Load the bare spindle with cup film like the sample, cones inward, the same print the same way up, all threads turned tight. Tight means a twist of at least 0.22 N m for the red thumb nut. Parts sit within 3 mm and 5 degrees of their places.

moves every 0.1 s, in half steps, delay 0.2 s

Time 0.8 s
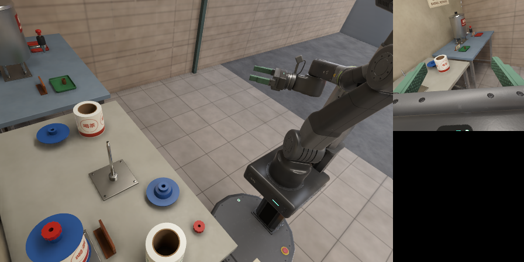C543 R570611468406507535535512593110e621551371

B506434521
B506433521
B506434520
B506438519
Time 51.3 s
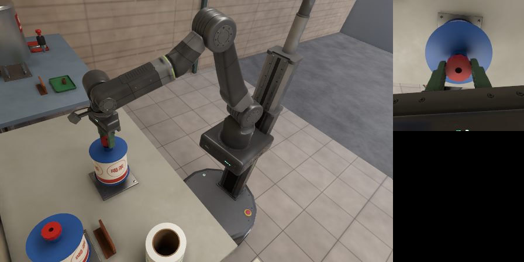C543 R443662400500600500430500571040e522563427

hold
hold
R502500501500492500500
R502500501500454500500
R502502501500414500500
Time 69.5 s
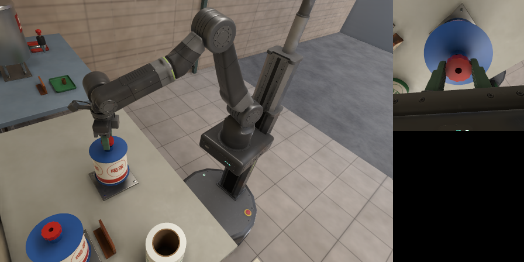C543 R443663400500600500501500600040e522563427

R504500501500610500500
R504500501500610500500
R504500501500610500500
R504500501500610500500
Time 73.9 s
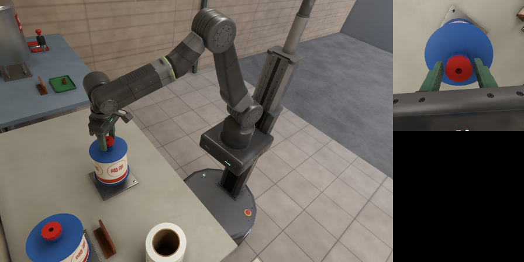C543 R444663401500600500488500401052e522563427

R502500501500390500500
R502500501500390500500
R502502501500390500500
R502500501500392500500
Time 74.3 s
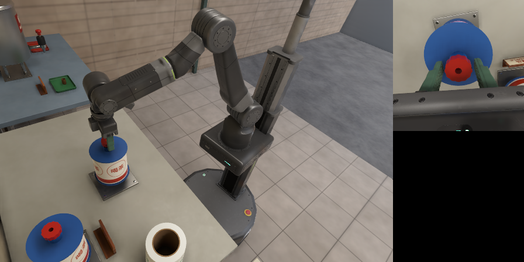C543 R443663401500600500572500430052e522563427

R504500501500392500500
R504500501500390500500
R502500501500390500500
R502502501500390500500
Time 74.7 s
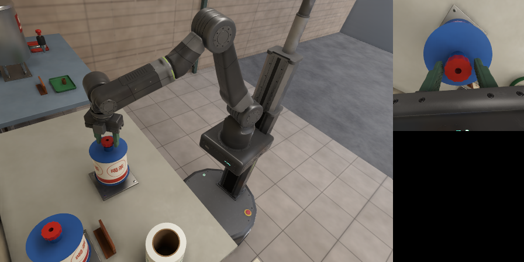C543 R444663401500600500600500505052e522563427

R502502501500390500500
R502500501498392499500
R503500499498392499500
R502500501499390502500
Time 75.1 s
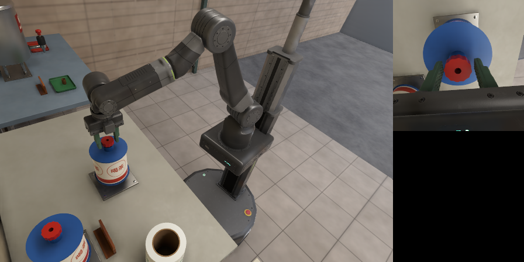C543 R443663401500600500572499569052e522563427

R502500501499390502500
R502500501500398500476
R502502501500434500500
R502502501500474500500
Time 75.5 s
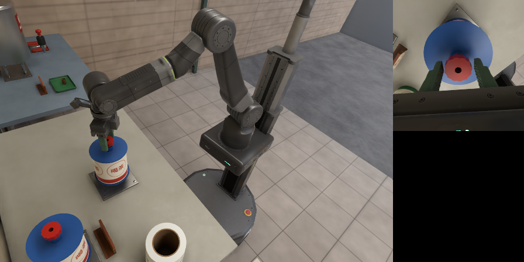C543 R443663401500600500490500600052e522563427

R504500501500494500500
hold
hold
hold
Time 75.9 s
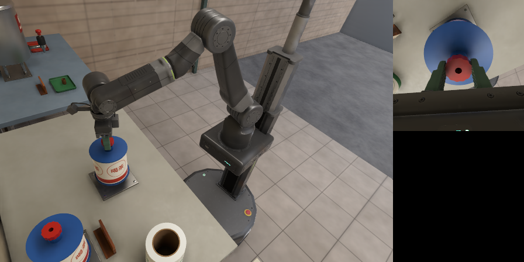C543 R443663400500600500478500598040e522563427

hold
R504500501500544500500
R504500501500588500500
R504500501500604500500
R504500501500606500500
R504500501500608500500
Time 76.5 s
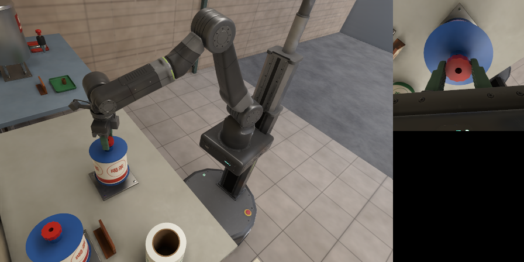C543 R443663400500600500519500598040e522563427

R504500501500608500500
R504500501500606500500
R504500501500606500500
R504500501500608500500
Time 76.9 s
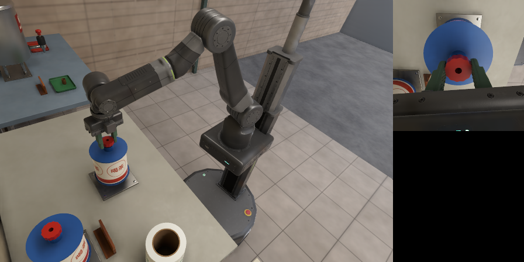C543 R443663400500600500577500564040e522563427

R504500501500608500500
R504500501500608500500
R504500501501606498500
R504500501501606498500
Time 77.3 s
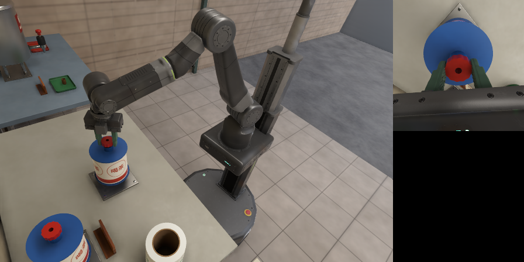C543 R443663400500600500600500490040e522563427

R504500501501606498500
R504500501501606498500
R504500501501606498500
R504500501501606498500
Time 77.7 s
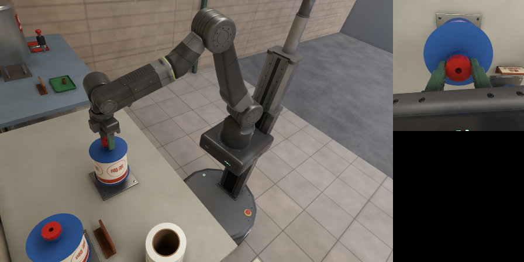C543 R443663400500600500563500422040e522563427

R504500501500604500500
R504500501500604500500
R504500501500606500500
R504500501500606500500
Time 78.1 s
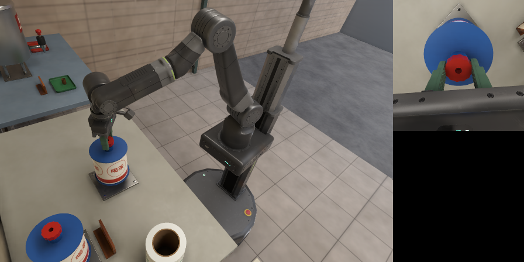C543 R443663400500600500480500402040e522563427

R504500501500606500500
R504500501500606500500
R504500501500604500500
R504500501500604500500
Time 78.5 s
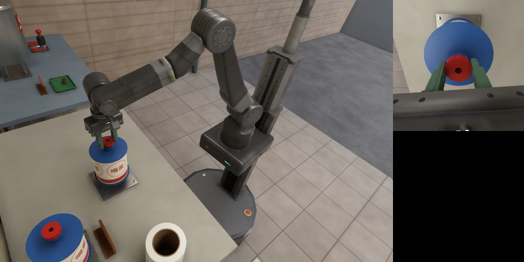C543 R443663401500600500416500446040e522563427

R504500501500600500500
R504500501500580500500
R504500501500556500500
R504500501500546500500
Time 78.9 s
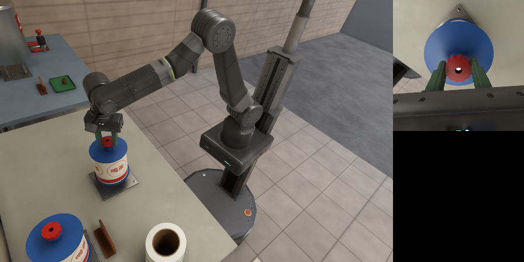C543 R443663401500600500400500510040e522563427

R504500501500542500500
R504500501500526500500
R504500501500512500500
hold
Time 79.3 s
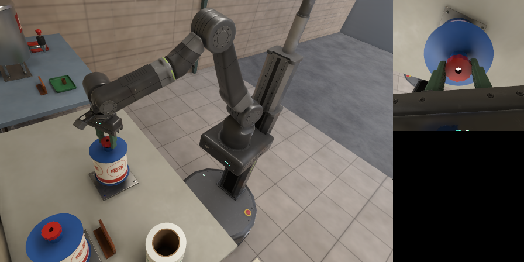C543 R443663401500600500410500544040e522563427

hold
R504500501500504500518
hold
hold
hold
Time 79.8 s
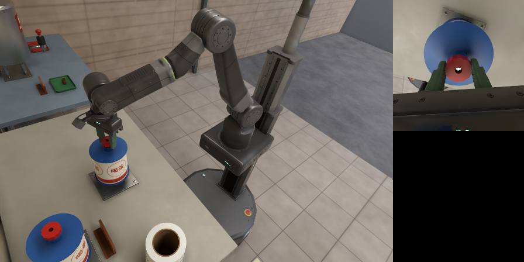C543 R443663401500600500412500548040e522563427

hold
hold
hold
hold
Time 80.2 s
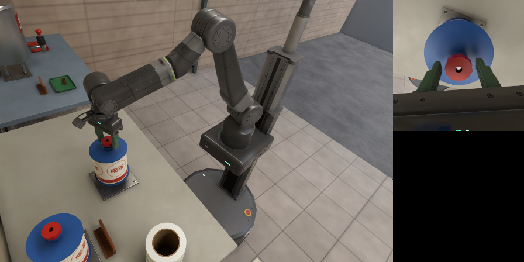C543 R444663401500600500413500549058e522563427

R502476501
R504452501497500501504
R507446509487500506500
R511456517478500513508
R514468525472500517500
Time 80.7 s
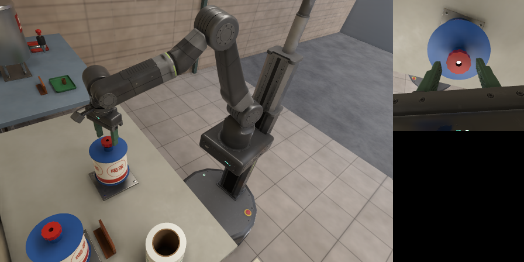C543 R444657401499600498413500549058e524562428

R517480523468500518512
R515486523466500517500
R514486525468500518504
R514484525468500518500
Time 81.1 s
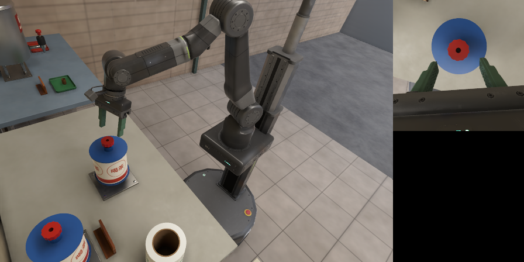C543 R446650406487596477413500549070e534554438

R516482525468500518504
R516484525470500517500
R514484525470500517500
R512488519476500513500
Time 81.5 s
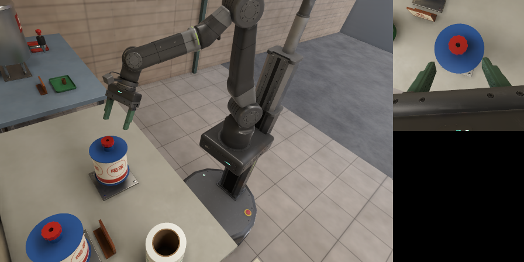C543 R449647411475585454413500549078e543549447

R510490514484500509500
R507496505492500505500
R504500501497500501503
hold
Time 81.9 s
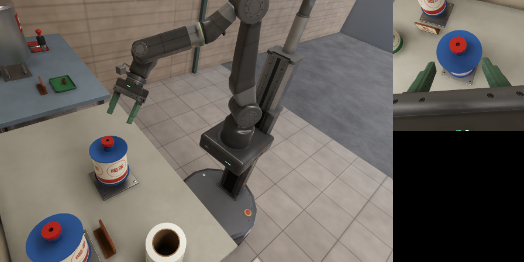C543 R451644415467575442413500549078e547548452

R501502498500500500500
hold
hold
hold
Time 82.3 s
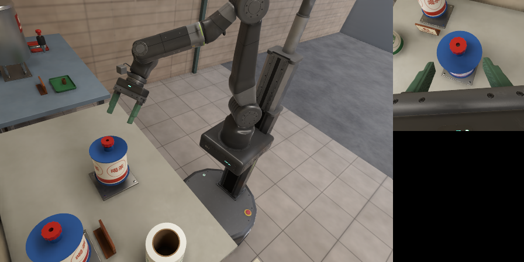C543 R451644415467574442413500549081e548548452

hold
hold
hold
hold
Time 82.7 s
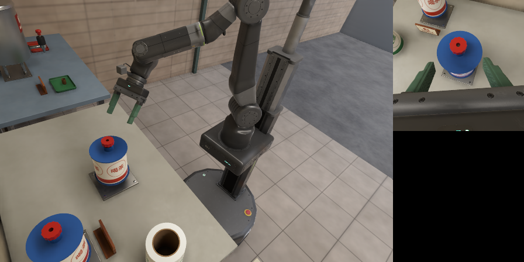C543 R451644415467574442413500549081e548548452

hold
hold
hold
